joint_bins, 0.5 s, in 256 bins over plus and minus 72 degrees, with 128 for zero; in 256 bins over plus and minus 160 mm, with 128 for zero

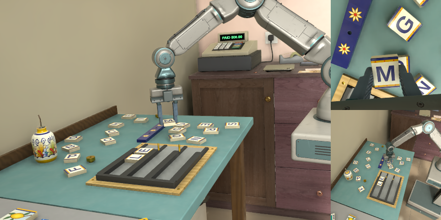R joints -4 45 31 86 -26 56 -88, 588 239 69, 0 0 -100, -76 -65 0, 41. Torso joints 561. Base. Camera -83 1309 398, 52 -82 -22, -85 -52 -8

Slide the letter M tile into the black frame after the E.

116 144 143 107 111 142 67 71 128 128 128 128
